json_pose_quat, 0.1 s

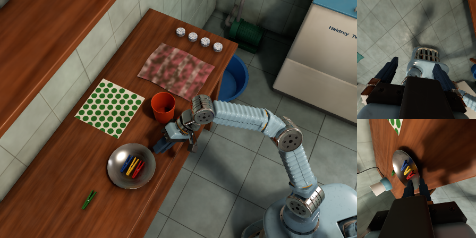R 569 -482 67, 69 11 -72, -71 -11 -70, 18. L 424 202 86, 0 0 -100, 0 -100 0, 94. Camera 633 -55 1144, -13 -43 -89, -96 29 0
{"right": {"position": [0.569, -0.482, 0.067], "rotation": [0.284, -0.705, 0.602, -0.245], "gripper": 0.018}, "left": {"position": [0.424, 0.202, 0.086], "rotation": [0.000, -1.000, 0.000, 0.001], "gripper": 0.094}}

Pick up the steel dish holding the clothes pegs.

{"right": {"position": [0.572, -0.482, 0.064], "rotation": [0.286, -0.703, 0.603, -0.246]}}
